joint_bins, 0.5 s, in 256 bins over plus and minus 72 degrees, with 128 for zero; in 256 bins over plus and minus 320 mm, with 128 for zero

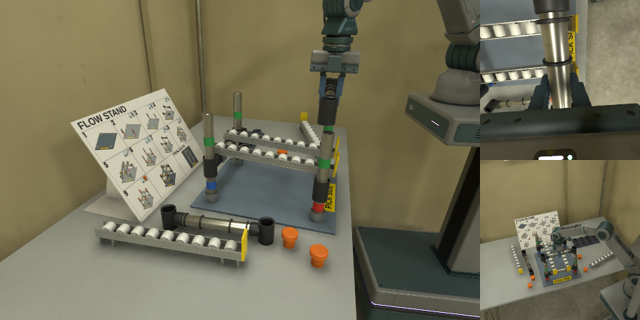R joints -31 40 7 79 -5 61 138, 549 345 1048, 1 0 -100, -99 16 -1, 27. Torso joints 590. Base. Camera 672 1102 1227, 13 -89 -43, -99 -14 0

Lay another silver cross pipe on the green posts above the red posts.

127 131 127 136 128 117 128 0 128 128 128 128
